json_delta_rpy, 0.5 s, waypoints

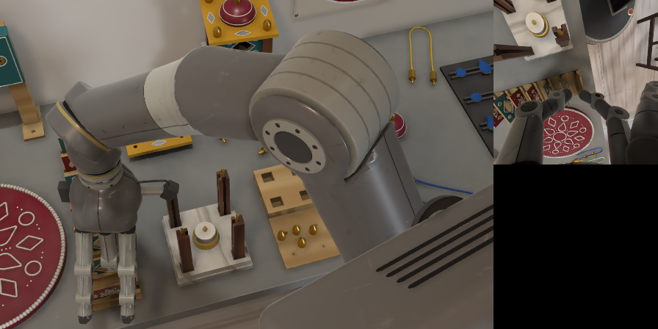R 468 241 956, -10 4 -99, -85 51 11, 11, tips 0 -19 176, 30 122 159, 0 16 177, -30 125 157. Base. Camera -82 334 1931, 50 -29 -82, -49 -87 1

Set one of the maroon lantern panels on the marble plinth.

{"arm": {"position": {"x": -4.6, "y": 32.7, "z": -40.7}, "rotation": {"roll": 1.0, "pitch": 0.4, "yaw": 17.5}, "grip": 0.10, "thumb": {"thumb_x": 0.0, "thumb_y": -1.4, "thumb_z": 0.6}, "index": {"index_x": 0.0, "index_y": 3.4, "index_z": -3.4}, "middle": {"middle_x": 0.0, "middle_y": 1.8, "middle_z": 0.5}, "ring": {"ring_x": 0.0, "ring_y": 0.0, "ring_z": 0.2}}, "base": {"forward": 0.1, "left": 0.0, "turn_left": 0.0}}
